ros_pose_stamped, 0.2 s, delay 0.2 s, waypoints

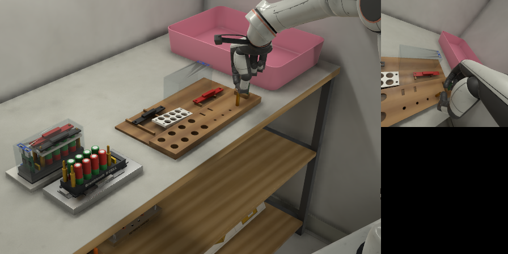R 734 -102 856, 0 0 -100, 89 -45 0, 3, tips 24 49 155, 26 84 157, 9 62 105, -14 57 94, -30 55 84. Camera -343 787 1604, 70 -47 -54, -54 -84 4
pose: {position: {x: 0.7337, y: -0.1022, z: 0.8563}, orientation: {x: -0.853, y: -0.522, z: -0.001, w: 0.001}}
gripper: {position: 0.0029}
thumb: {thumb_x: 0.0244, thumb_y: 0.0489, thumb_z: 0.1546}
index: {index_x: 0.0256, index_y: 0.0845, index_z: 0.1567}
middle: {middle_x: 0.0090, middle_y: 0.0617, middle_z: 0.1052}
ring: {ring_x: -0.0141, ring_y: 0.0570, ring_z: 0.0936}
little: {little_x: -0.0300, little_y: 0.0552, little_z: 0.0845}

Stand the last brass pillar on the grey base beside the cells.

pose: {position: {x: 0.7338, y: -0.1019, z: 0.8489}, orientation: {x: -0.853, y: -0.521, z: -0.003, w: -0.001}}
gripper: {position: 0.0028}
thumb: {thumb_x: 0.0244, thumb_y: 0.0490, thumb_z: 0.1547}
index: {index_x: 0.0254, index_y: 0.0840, index_z: 0.1560}
middle: {middle_x: 0.0089, middle_y: 0.0617, middle_z: 0.1056}
ring: {ring_x: -0.0136, ring_y: 0.0570, ring_z: 0.0937}
little: {little_x: -0.0300, little_y: 0.0554, little_z: 0.0840}
